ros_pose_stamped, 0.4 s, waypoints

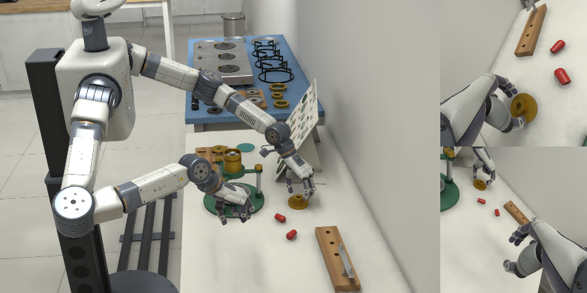R 436 -344 174, 0 -1 -100, 97 24 0, 38, tips 15 20 124, 23 73 126, 6 73 125, -10 40 66, -22 40 59. L 678 -36 46, 0 0 -100, -71 71 0, 50, tips 15 -14 124, 23 -79 125, 6 -79 125, -10 -40 66, -21 -39 60. Base. Camera 390 -1558 1047, 1 89 -47, 100 -4 -4
right_pose: {position: {x: 0.4359, y: -0.3441, z: 0.1738}, orientation: {x: 0.616, y: 0.788, z: -0.001, w: 0.003}}
right_gripper: {position: 0.0383}
right_thumb: {thumb_x: 0.0147, thumb_y: 0.0199, thumb_z: 0.1241}
right_index: {index_x: 0.0232, index_y: 0.0732, index_z: 0.1257}
right_middle: {middle_x: 0.0063, middle_y: 0.0733, middle_z: 0.1250}
right_ring: {ring_x: -0.0098, ring_y: 0.0400, ring_z: 0.0658}
right_little: {little_x: -0.0216, little_y: 0.0395, little_z: 0.0592}
left_pose: {position: {x: 0.6784, y: -0.0363, z: 0.0465}, orientation: {x: 0.384, y: -0.923, z: -0.002, w: 0.000}}
left_gripper: {position: 0.0503}
left_thumb: {thumb_x: 0.0149, thumb_y: -0.0140, thumb_z: 0.1244}
left_index: {index_x: 0.0232, index_y: -0.0792, index_z: 0.1253}
left_middle: {middle_x: 0.0060, middle_y: -0.0793, middle_z: 0.1249}
left_ring: {ring_x: -0.0098, ring_y: -0.0396, ring_z: 0.0658}
left_little: {little_x: -0.0214, little_y: -0.0387, little_z: 0.0599}
base: {forward: 0.0000, left: 0.0000, turn_left: 0.000}

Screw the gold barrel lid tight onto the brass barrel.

right_pose: {position: {x: 0.4359, y: -0.3442, z: 0.1738}, orientation: {x: 0.616, y: 0.788, z: -0.001, w: 0.003}}
right_gripper: {position: 0.0384}
right_thumb: {thumb_x: 0.0146, thumb_y: 0.0201, thumb_z: 0.1241}
right_index: {index_x: 0.0230, index_y: 0.0733, index_z: 0.1256}
right_ring: {ring_x: -0.0098, ring_y: 0.0400, ring_z: 0.0657}
right_little: {little_x: -0.0214, little_y: 0.0393, little_z: 0.0587}
left_pose: {position: {x: 0.6787, y: -0.0369, z: 0.0295}, orientation: {x: 0.384, y: -0.923, z: -0.002, w: -0.001}}
left_gripper: {position: 0.0498}
left_thumb: {thumb_x: 0.0150, thumb_y: -0.0140, thumb_z: 0.1244}
left_ring: {ring_x: -0.0099, ring_y: -0.0397, ring_z: 0.0657}
left_little: {little_x: -0.0212, little_y: -0.0387, little_z: 0.0599}
base: {forward: 0.0000, left: -0.0001, turn_left: 0.000}
